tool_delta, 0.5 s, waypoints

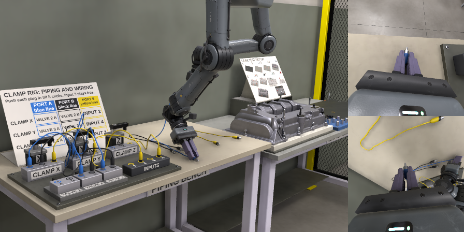R 88 344 1866, -22 97 -10, 42 0 -91, 12. L 88 518 1556, 41 71 -57, -81 0 -58, 12. Base. Camera 537, 1 22 97, 100 -2 0

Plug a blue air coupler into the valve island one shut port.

R500500500500500500488 L506500494500498500488 B500500500
